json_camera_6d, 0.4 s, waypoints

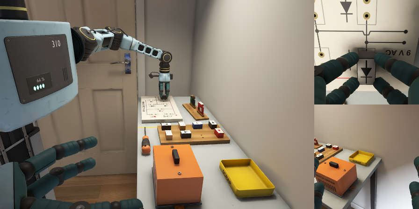R -67 95 238, 81 -4 59, 57 34 -75, 112, tips 19 -66 131, 19 66 131, -19 66 131, -19 -66 131. L 41 -63 1169, -2 93 36, -8 -36 93, 17, tips 19 16 130, 19 -17 131, -19 -17 131, -19 16 131. Base. Camera 435, 1 -93 -37
{"right": {"position": [-0.067, 0.095, 0.238], "rotation": [0.166, -0.941, -0.295, 0.568, 0.336, -0.751], "gripper": 0.112, "thumb": [0.019, -0.066, 0.131], "index": [0.019, 0.066, 0.131], "middle": [-0.019, 0.066, 0.131], "ring": [-0.019, -0.066, 0.131]}, "left": {"position": [0.041, -0.063, 1.169], "rotation": [-0.996, 0.016, -0.084, -0.084, -0.364, 0.928], "gripper": 0.017, "thumb": [0.019, 0.016, 0.130], "index": [0.019, -0.017, 0.131], "middle": [-0.019, -0.017, 0.131], "ring": [-0.019, 0.016, 0.131]}, "base": [0.000, 0.000, 0.000]}

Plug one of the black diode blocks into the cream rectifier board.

{"right": {"position": [-0.067, 0.095, 0.239], "rotation": [0.165, -0.941, -0.296, 0.568, 0.336, -0.751], "gripper": 0.112, "thumb": [0.019, -0.066, 0.131], "index": [0.019, 0.066, 0.131], "middle": [-0.019, 0.066, 0.131], "ring": [-0.019, -0.066, 0.131]}, "left": {"position": [0.040, -0.056, 1.172], "rotation": [-0.996, 0.017, -0.083, -0.084, -0.364, 0.928], "gripper": 0.003, "thumb": [0.019, -0.006, 0.119], "index": [0.019, 0.018, 0.109], "middle": [-0.019, 0.018, 0.109], "ring": [-0.019, -0.019, 0.109]}, "base": [0.000, 0.000, 0.000]}
